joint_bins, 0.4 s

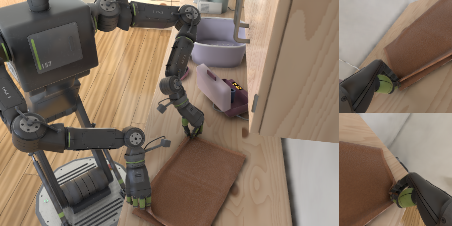R joints 69 0 -98 66 -144 81 -76, 554 27 28, 0 1 -100, 90 -44 0, 0, tips 16 41 123, 21 55 126, 4 53 124, -13 49 121, -27 50 109. L joints 62 70 -98 118 25 -64 96, 409 339 26, -4 -1 -100, -91 -42 4, 0, tips 15 -39 125, 17 -53 126, 3 -50 125, -13 -47 122, -28 -49 109. Torso joints 442. Camera 1118 -301 991, -59 45 -67, 60 80 0

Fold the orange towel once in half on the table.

127 130 124 133 119 131 134 0 126 113 133 128 139 131 128 135 130 128 135 128 127 136 128 128 129 128 130 127 127 129 0 126 148 134 128 112 132 128 116 130 127 118 128 127 118 129 128
